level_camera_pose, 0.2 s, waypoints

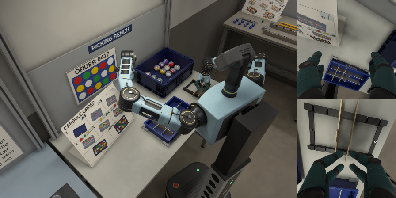R 384 1069 1133, 0 100 0, 86 0 -51, 13, tips 19 -15 131, 19 14 131, -19 15 131, -19 -14 131. L -115 910 983, 0 100 0, 29 0 96, 112, tips 18 66 131, 19 -66 131, -19 -66 131, -19 66 131. Base. Camera 1160, 0 72 69, 100 0 0
R596767533500600500586500449013t500500500i500500500m500500500r500500500 L471728496500600500529500596112t500500500i500500500m500500500r500500500 B500500500

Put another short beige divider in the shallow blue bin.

R604767542500600500576500434013 L471728496500600500530500595112 B500501499
